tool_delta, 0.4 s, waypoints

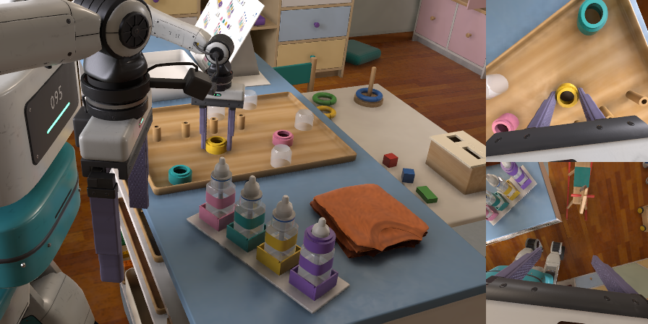R -118 437 546, 0 100 0, -6 0 -100, 128. L -32 737 1300, 0 100 0, -100 0 5, 55. Base. Camera 760, 3 52 85, 100 -5 0

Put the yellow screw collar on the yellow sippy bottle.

L501499468500500502490 B499500500
